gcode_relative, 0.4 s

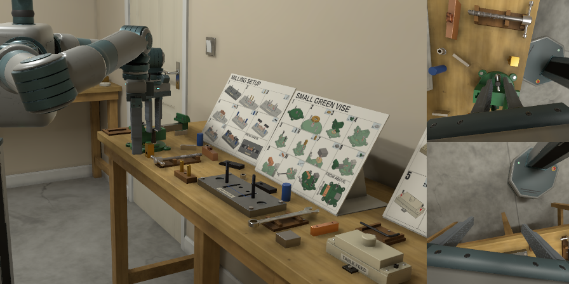R 375 -370 189, 0 0 -100, 0 100 0, 128. L 453 195 89, 0 0 -100, -81 -58 0, 29. Base. Camera 343 -1667 535, 17 95 -26, 98 -17 2

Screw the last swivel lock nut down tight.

T2 G91 G1 X0.0 Y0.0 Z-0.4 A0.1 B0.1 C0.0 S0.0
